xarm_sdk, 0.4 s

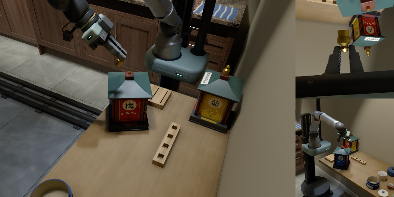R 586 21 331, -25 67 -70, -94 -35 0, 14. Camera 1120 321 686, -71 -27 -65, -41 91 8
arm.set_servo_cartesian([585.8, 20.7, 330.6, -179.7, 45.6, -69.4])
arm.set_gripper_position(108)

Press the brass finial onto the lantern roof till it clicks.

arm.set_servo_cartesian([529.5, 12.7, 324.4, -179.8, 60.3, -74.4])
arm.set_gripper_position(0)
